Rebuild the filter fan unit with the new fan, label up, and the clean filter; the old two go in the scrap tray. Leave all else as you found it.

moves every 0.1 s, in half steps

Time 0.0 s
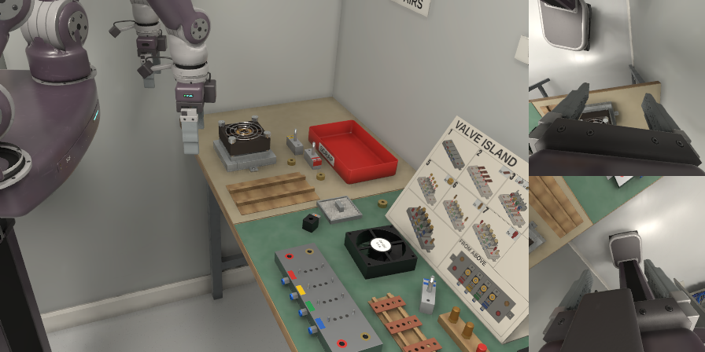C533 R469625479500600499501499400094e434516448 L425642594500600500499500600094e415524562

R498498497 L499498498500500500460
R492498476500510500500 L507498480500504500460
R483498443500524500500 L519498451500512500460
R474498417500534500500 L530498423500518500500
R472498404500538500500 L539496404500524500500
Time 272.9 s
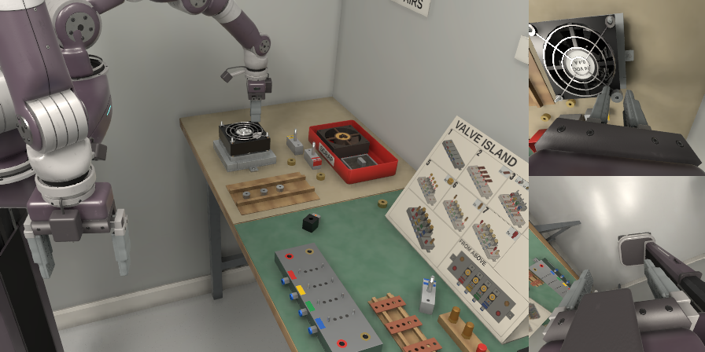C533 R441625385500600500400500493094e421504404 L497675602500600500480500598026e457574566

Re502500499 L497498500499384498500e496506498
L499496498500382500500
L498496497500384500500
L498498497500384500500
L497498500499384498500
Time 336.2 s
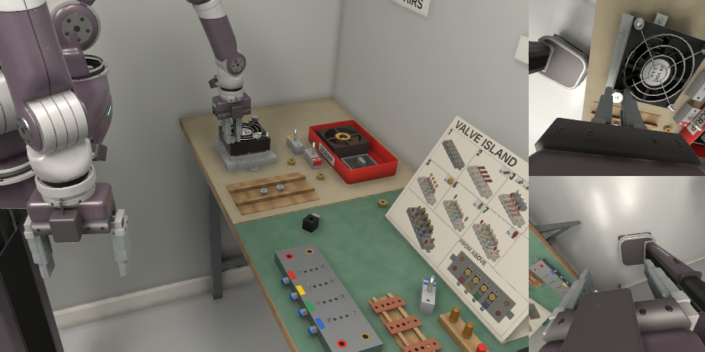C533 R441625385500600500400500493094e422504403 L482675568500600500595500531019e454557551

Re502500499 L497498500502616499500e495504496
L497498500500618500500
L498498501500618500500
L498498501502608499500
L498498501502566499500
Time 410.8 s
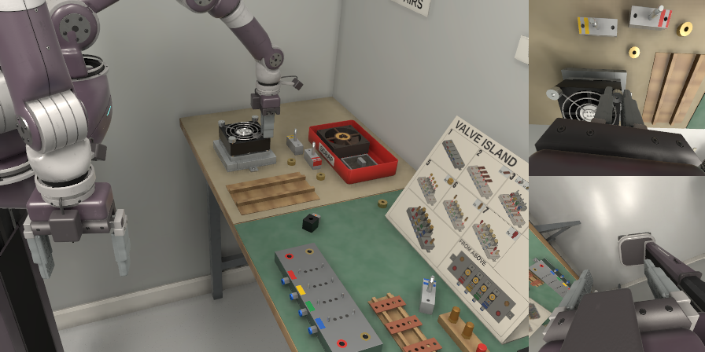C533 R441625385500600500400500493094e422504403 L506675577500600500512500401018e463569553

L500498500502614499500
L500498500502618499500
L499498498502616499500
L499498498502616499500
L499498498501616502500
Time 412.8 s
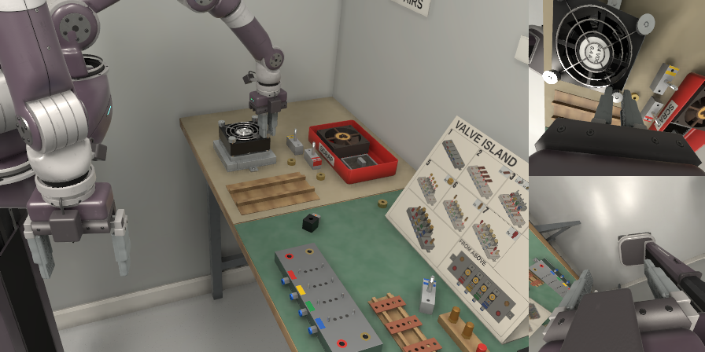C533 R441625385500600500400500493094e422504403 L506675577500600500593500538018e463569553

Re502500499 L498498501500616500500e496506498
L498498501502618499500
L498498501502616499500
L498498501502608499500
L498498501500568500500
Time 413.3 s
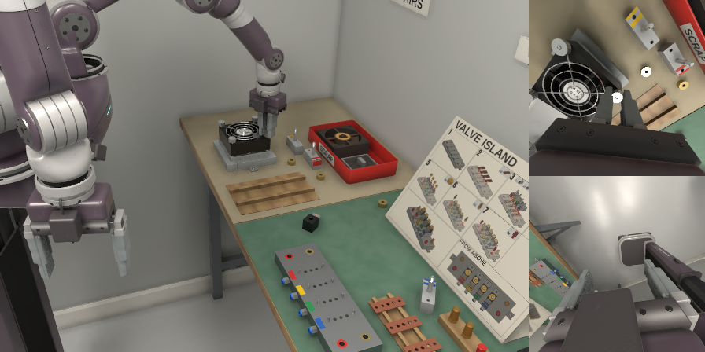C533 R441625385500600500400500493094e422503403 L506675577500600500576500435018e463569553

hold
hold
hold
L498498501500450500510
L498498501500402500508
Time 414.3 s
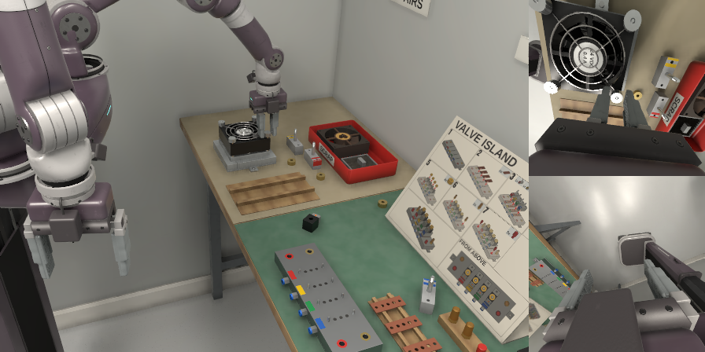C533 R441625385500600500400500493094e422503403 L506675577500600500590500544026e463569553

L499498498500382500500
L499498498500384500500e497504500
L498498501500384500500
L497498500499384498500
L497498500499384498500
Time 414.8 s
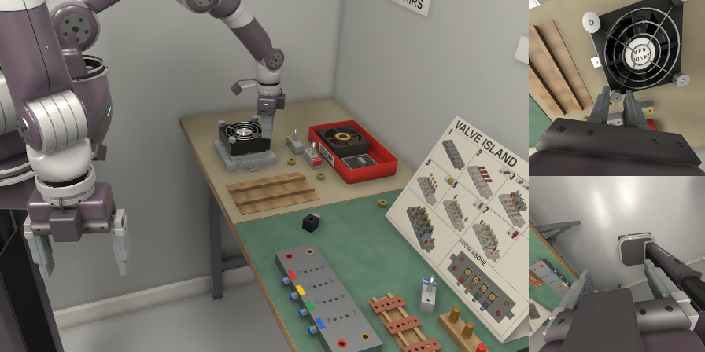C533 R441625385500600500400500493094e422504404 L506675577500600500500500600026e463569553

L497498500500384500500
L499498498498382501500
L499498498499384498500
L497498500499384498500
L497498500500384500500
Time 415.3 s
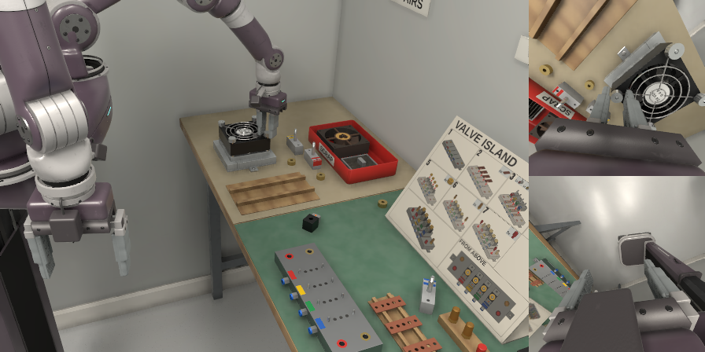C533 R441625385500600500400500493094e422504404 L506675577500600500410500544026e463569553

L497498500500384500500
Re502500499 L499498498500384500500e496506498
L500498500499384498500
L499498498499384498500
L497498500500382500500
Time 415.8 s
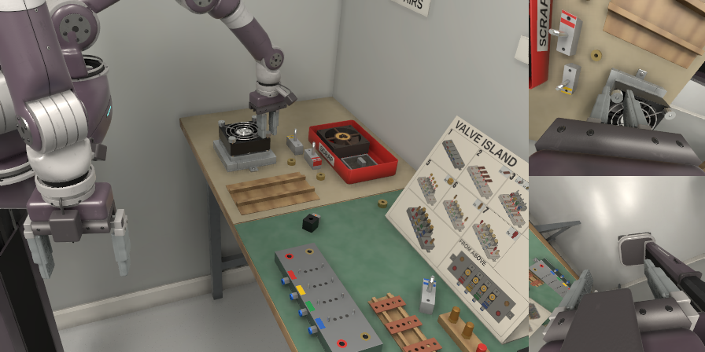C533 R441625385500600500400500493094e422504403 L506675577500600500421500439026e463569553

L497498500500384500500
L497498500500384500500
L497498500500384500500
L499498498500392500500
L499498498500434500500
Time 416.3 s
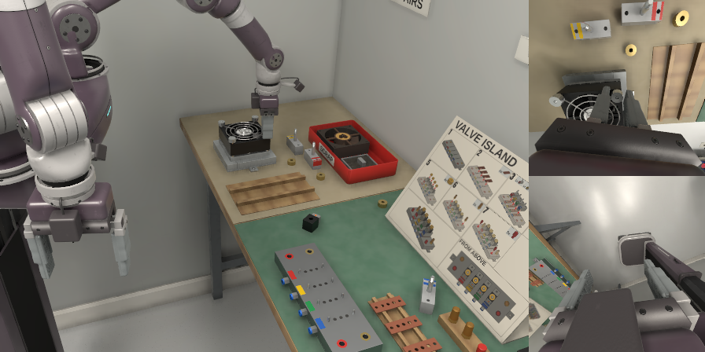C533 R441625385500600500400500493094e422504403 L506675577500600500518500402026e463569553

L497498500500486500473
L497498500502546499500
L500498500502594499500
L500498500500614500500
L500498500500616500500
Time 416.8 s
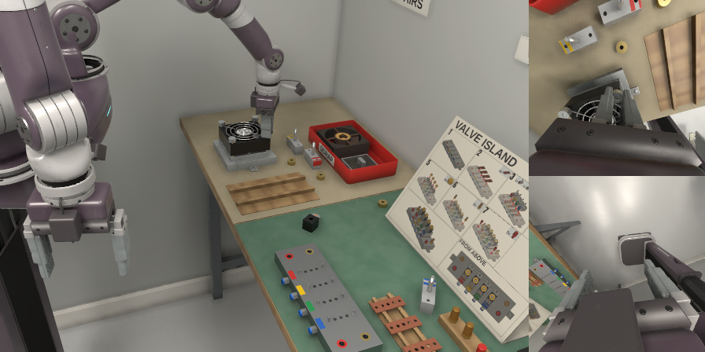C533 R441625385500600500400500493094e422504403 L506675577500600500469500405017e463569553

L499498498500616500500
Re502500499 L499498498500616500500e496504498
L499498498500616500500
L499498498500616500500
L497498500502616499500
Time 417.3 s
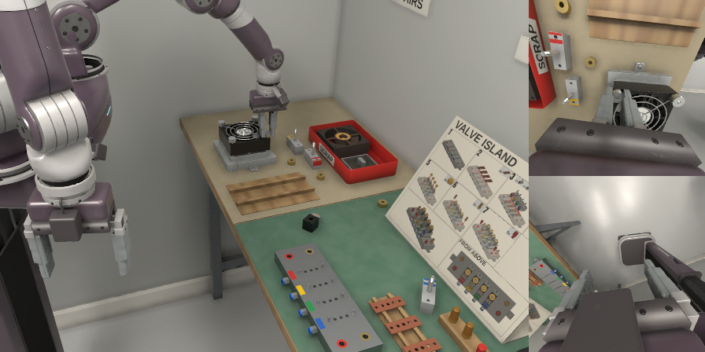C533 R441625385500600500400500493094e422504403 L506675578500600500401500485017e463570553

L497498500502618499500
L497498500500618500500
L497498500501616502500
L497498500501616502500
L497498500500616500500
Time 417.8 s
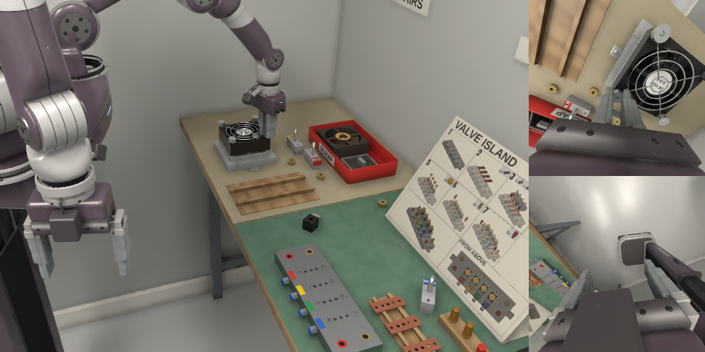C533 R441625385500600500400500493094e422504403 L506675577500600500444500583017e463569553

L497498500500616500500
L497498500503616500500
L497498500502616499500
Re502500499 L497498500500616500500e496506498
L497498500501616502500
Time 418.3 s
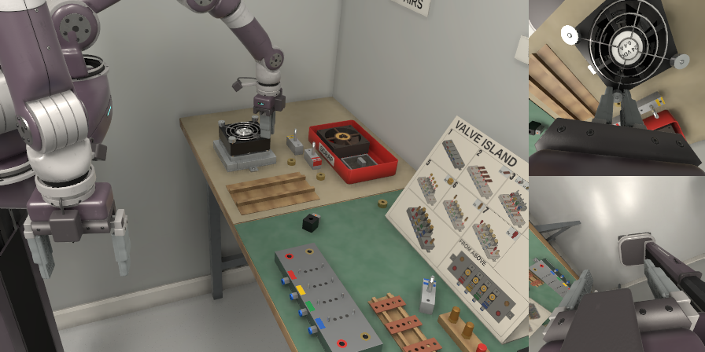C533 R441625385500600500400500493094e422504403 L506675577500600500549500587017e463569553

L497498500503616500500
L497498500502618499500
L497498500500616500500
L498498501500616500500
L498498501502616499500
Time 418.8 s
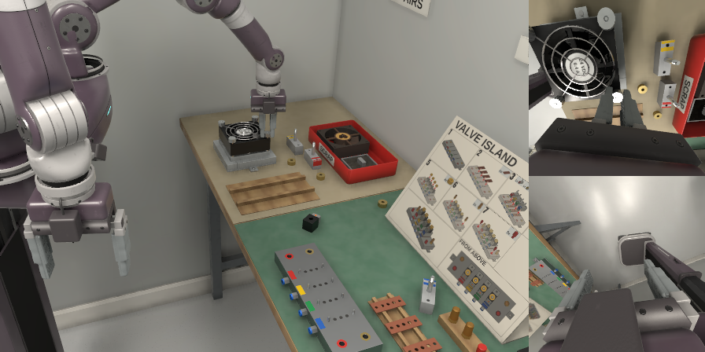C533 R441625385500600500400500493094e422504403 L506675577500600500600500494017e463570553

L498498501502616499500
L498498501502608499500
L498498501500568500500
L498498501500524500500
hold
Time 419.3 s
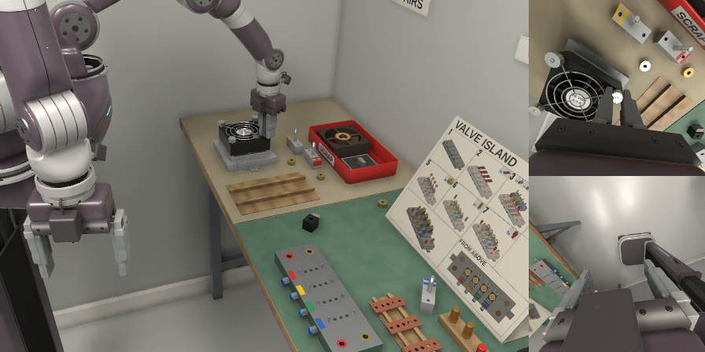C533 R441625385500600500400500493094e422504403 L506675577500600500569500428017e463569553

hold
L498498501500450500510
L498498501500400500508
L497498500500384500500
L499498498500384500500
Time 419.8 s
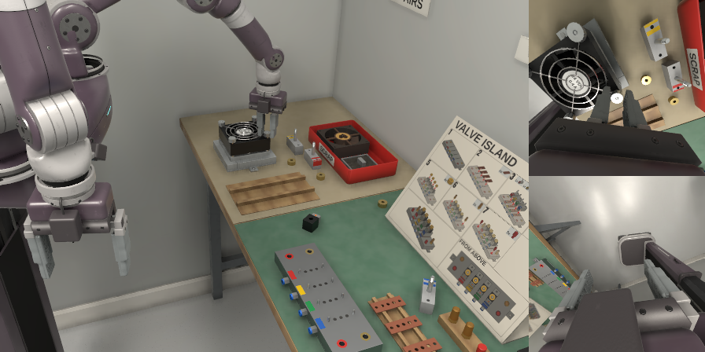C533 R441625385500600500400500493094e422504403 L506675578500600500598500479025e463569553

L499498498500384500500e499502498
L496498498500384500500
L497498500500384500500
L499498498500384500500
L499498498500382500500
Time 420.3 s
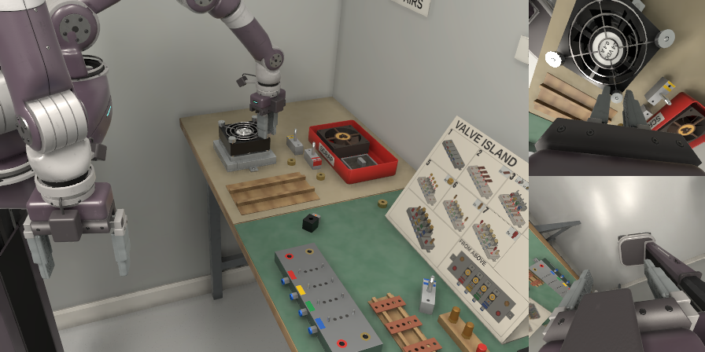C533 R441625385500600500400500493094e422504404 L506675577500600500562500578025e463569553

L497498500500384500500
L497498500500384500500
Re502500499 L500498500499384498500e496506498
L499498498499384498500
L497498500500384500500
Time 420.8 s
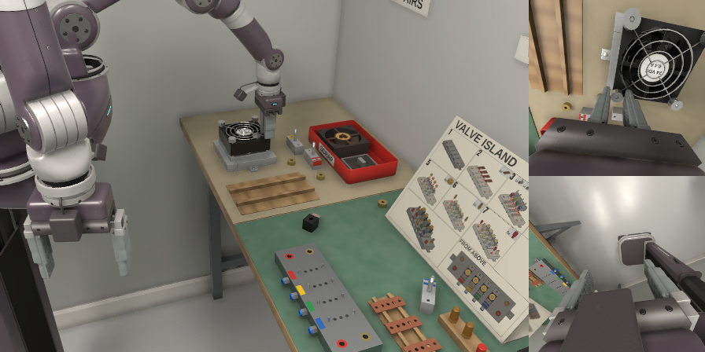C533 R441625385500600500400500493094e422504403 L506675577500600500457500590025e463570553

L497498500500384500500
L497498500500384500500
L497498500499384498500
L499498498499384498500
L499498498500384500500
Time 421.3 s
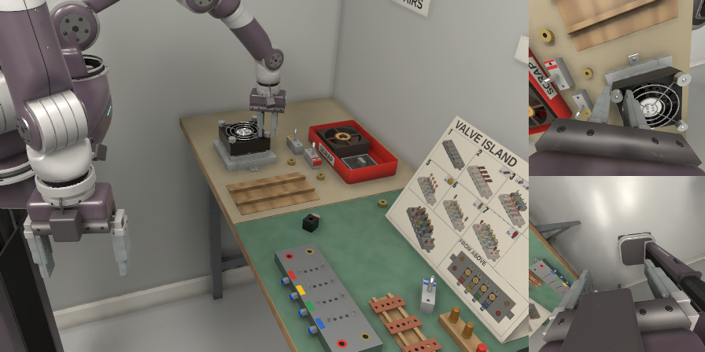C533 R441625385500600500400500493094e422504403 L506675577500600500400500501025e463569553

L497498500500382500500
L497498500499384498500
L499498498499384498500
L500498500500384500500
L498498501500384500500
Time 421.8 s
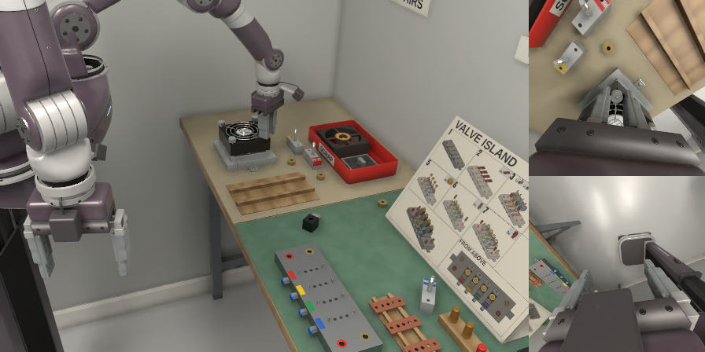C533 R441625385500600500400500493094e422504403 L506675577500600500455500411025e463569553

Re502500499 L497498500500382500500e495504496
L499498498500392500500
L499498498500434500500
L497498500500484500474
L497498500502546499500
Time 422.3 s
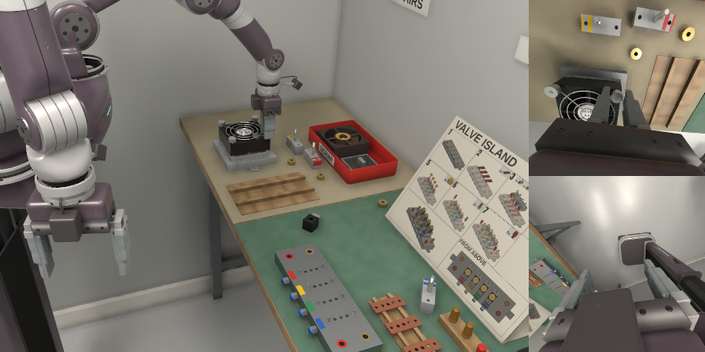C533 R441625385500600500400500493094e422504403 L506675577500600500526500403019e463570553

L497498500502594499500
L497498500500614500500
L497498500501616502500
L497498500501616502500
L497498500500616500500
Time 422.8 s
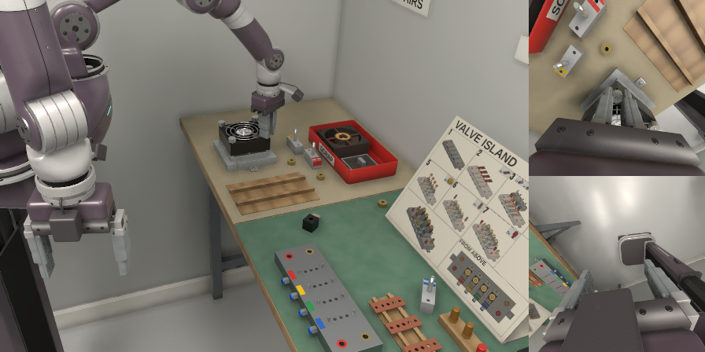C533 R441625385500600500400500493094e422504403 L506675577500600500432500427018e463569553

L497498500500618500500
L497498500500616500500
L497498500500616500500
L497498500502616499500
L497498500502616499500
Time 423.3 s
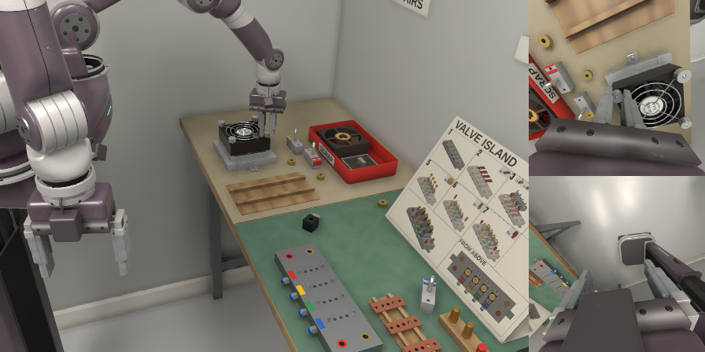C533 R441625385500600500400500493094e422504403 L506675577500600500404500530018e463569553

L497498500500616500500
Re502500499 L497498500500616500500e496508498
L497498500501616502500
L498498501503618500500
L497498500500618500500
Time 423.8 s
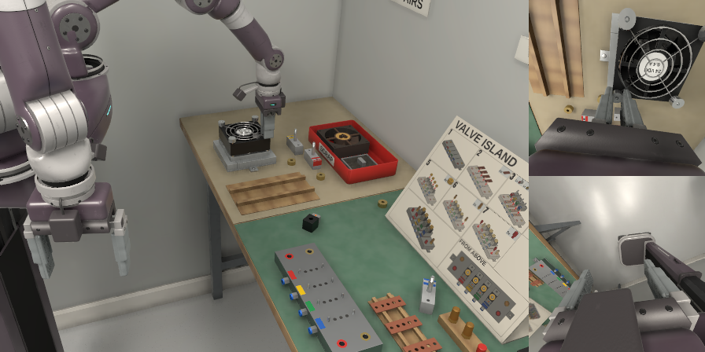C533 R441625385500600500400500493094e422504403 L506675577500600500483500599018e463570553

L497498500500618500500
L498498501500618500500
L500498500502620499500
L499498498502620499500
L497498500503618500500
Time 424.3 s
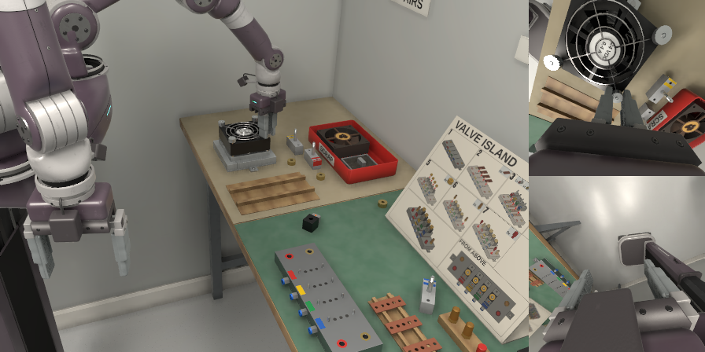C533 R441625385500600500400500493094e422504403 L506675577500600500581500558018e463569553

L497498500501618502500
L499498498500620500500
L499498498500610500500
L497498500500568500500
hold
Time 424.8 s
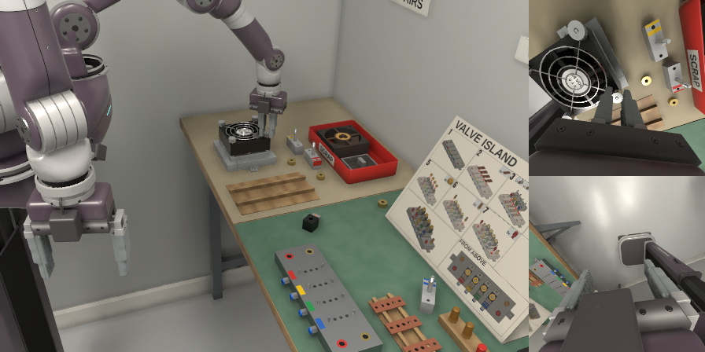C533 R441625385500600500400500493094e422504403 L506675577500600500595500467019e463569553

hold
hold
L497498500502502499511
hold
hold
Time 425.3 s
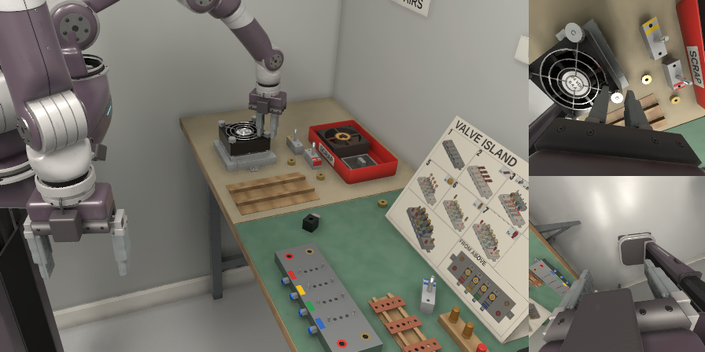C533 R441625385500600500400500493094e422504403 L506675577500600501594500465029e463569553

hold
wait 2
L499484498
L499466498500492500540
L496440498499452498540
L490418497497408500540
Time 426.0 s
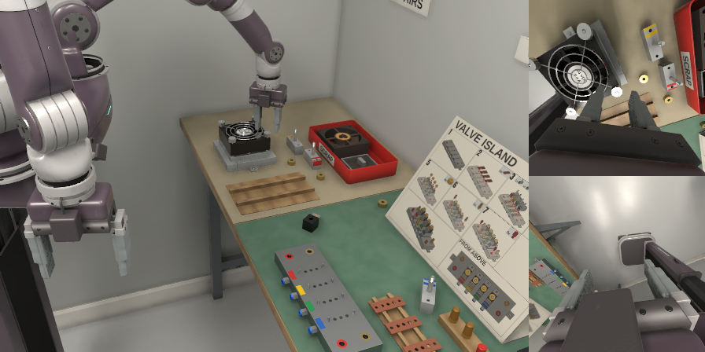C533 R441625385500600500400500493094e422504403 L506668577501600501598499481059e462563552

L480414490498388501534
L467422482498384501500e469430481
L451434471498384501500e458434476
L440442465498386501500
L437452465498398501500
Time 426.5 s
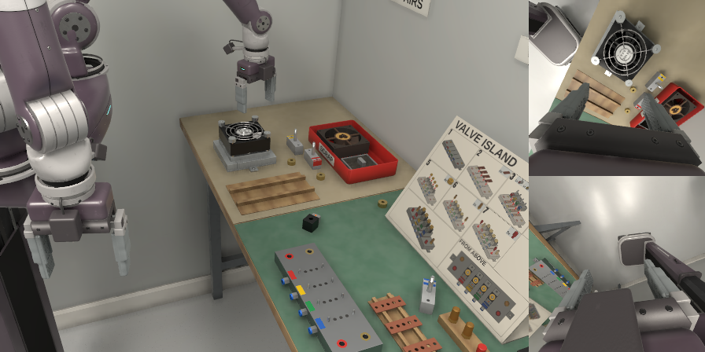C533 R441625385500600500400500493094e423503403 L496648572501600501563499577093e452543546

L442462468498414501500
L458474476498438501500
L474486485498462501500
L487494492498482501500
hold
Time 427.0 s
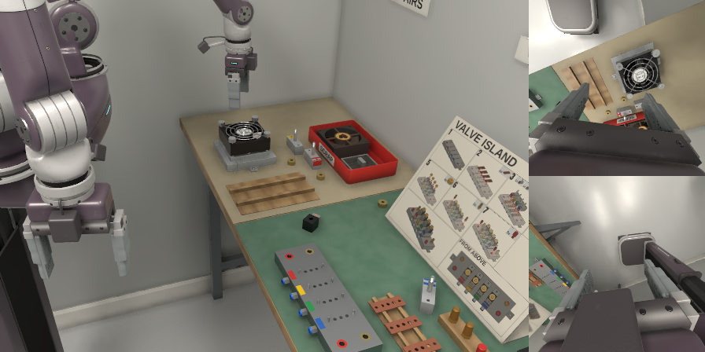C533 R441625385500600500400500493094e423503403 L487642566501600501518499598093e445535542

hold
hold
hold
hold
hold
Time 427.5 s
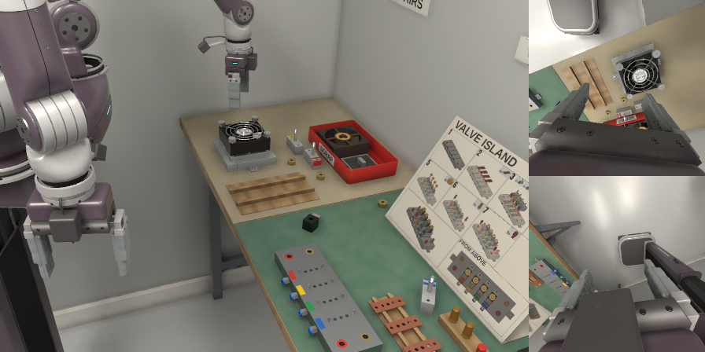C533 R441625385500600500400500493094e423503403 L487642566500600500517500598093e445535542

hold
hold
hold
hold
hold
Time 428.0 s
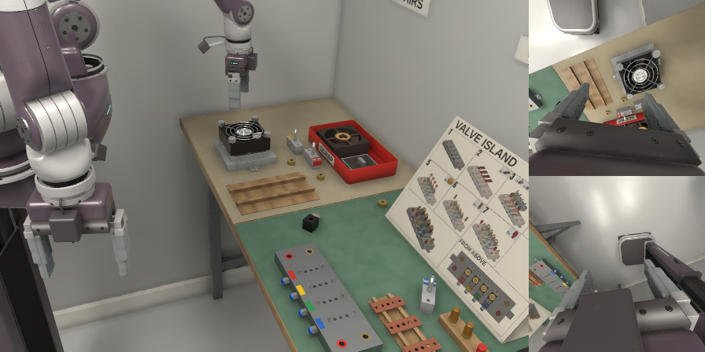C533 R441625385500600500400500493094e423503403 L487643566500600500518500598093e445535542

done
